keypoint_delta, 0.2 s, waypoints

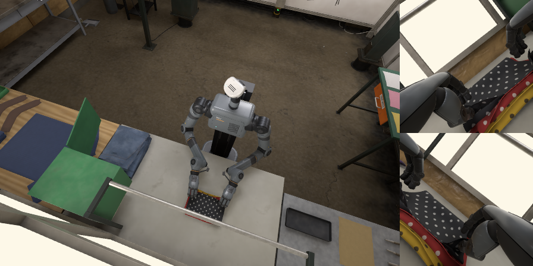R 28 1416 348, -8 84 -53, -13 -54 -83, 15, tips 17 31 123, 25 63 125, 6 63 124, -14 65 121. L 222 1414 294, -24 85 -47, 38 53 76, 18, tips 17 -31 123, 25 -65 125, 6 -65 125, -14 -65 122. Base. Camera 2290, 4 86 51, 100 -5 0

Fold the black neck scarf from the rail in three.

R500497501502509514497491486t500492500i500507500m500508500r500504500 L500497501506508511495492489t500509500i500495499m500494500r499496499 B500500500
